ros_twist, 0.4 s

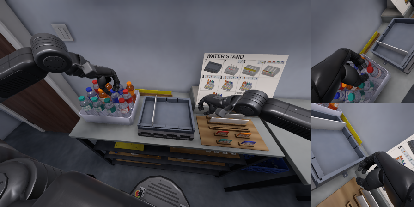R 510 -98 136, 9 9 -99, 71 69 13, 15, tips 15 32 124, 24 62 125, 6 62 125, -10 40 66, -21 39 60. L 368 324 282, 0 0 -100, -98 21 0, 16, tips 15 -31 125, 24 -62 125, 6 -62 125, -10 -40 66, -21 -39 60. Base. Head 19 45. Camera 94 27 586, 63 23 -74, 32 -95 -2

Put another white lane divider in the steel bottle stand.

right_twist: {linear: {x: 0.058, y: -0.220, z: -0.060}, angular: {x: 0.02, y: -0.02, z: -0.94}}
right_gripper: {position: 0.015}
right_thumb: {thumb_x: 0.000, thumb_y: 0.000, thumb_z: 0.000}
right_index: {index_x: 0.000, index_y: 0.000, index_z: 0.000}
right_middle: {middle_x: 0.000, middle_y: 0.000, middle_z: 0.000}
right_ring: {ring_x: 0.000, ring_y: 0.000, ring_z: 0.000}
right_little: {little_x: 0.000, little_y: 0.000, little_z: 0.000}
left_twist: {linear: {x: 0.000, y: 0.000, z: 0.000}, angular: {x: 0.00, y: 0.00, z: 0.00}}
left_gripper: {position: 0.016}
left_thumb: {thumb_x: 0.000, thumb_y: 0.000, thumb_z: 0.000}
left_index: {index_x: 0.000, index_y: 0.000, index_z: 0.000}
left_middle: {middle_x: 0.000, middle_y: 0.000, middle_z: 0.000}
left_ring: {ring_x: 0.000, ring_y: 0.000, ring_z: 0.000}
left_little: {little_x: 0.000, little_y: 0.000, little_z: 0.000}
cmd_vel: {linear: {x: 0.000, y: 0.000}, angular: {z: 0.000}}
head: {pan: 0.00, tilt: 0.00}
